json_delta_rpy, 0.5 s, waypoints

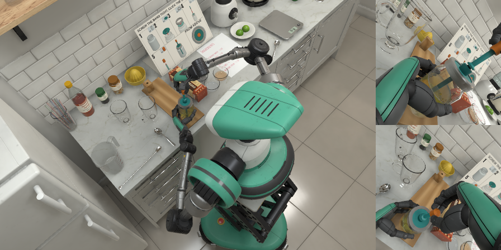R 432 -92 1131, -1 5 -100, 100 5 -1, 9, tips 14 34 124, 24 58 125, 6 58 125, -10 43 56, -22 41 51. L 429 -86 989, 22 -97 -9, -97 -22 0, 72, tips 15 -4 124, 21 -91 126, 4 -92 125, -13 -93 122, -27 -90 109. Base. Camera -221 459 2229, 40 -33 -85, -77 -63 -12

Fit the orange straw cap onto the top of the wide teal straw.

{"right": {"position": {"x": 1.2, "y": 8.9, "z": -2.8}, "rotation": {"roll": -5.5, "pitch": 0.8, "yaw": -0.2}, "grip": 0.00, "thumb": {"thumb_x": 1.4, "thumb_y": 16.4, "thumb_z": -5.4}, "index": {"index_x": -1.7, "index_y": -8.0, "index_z": -2.8}, "middle": {"middle_x": -0.1, "middle_y": -6.4, "middle_z": -2.5}, "ring": {"ring_x": -0.2, "ring_y": 0.2, "ring_z": -0.3}, "little": {"little_x": 0.7, "little_y": -0.8, "little_z": 0.5}}, "left": {"position": {"x": 0.1, "y": -0.2, "z": -0.1}, "rotation": {"roll": -0.3, "pitch": 0.2, "yaw": 0.0}, "grip": 0.60, "thumb": {"thumb_x": -2.4, "thumb_y": -40.0, "thumb_z": -7.0}, "index": {"index_x": -0.6, "index_y": 17.6, "index_z": 0.0}, "middle": {"middle_x": 0.8, "middle_y": 10.5, "middle_z": -0.9}, "ring": {"ring_x": 0.5, "ring_y": 4.9, "ring_z": 0.7}, "little": {"little_x": -0.4, "little_y": 4.9, "little_z": 0.9}}}
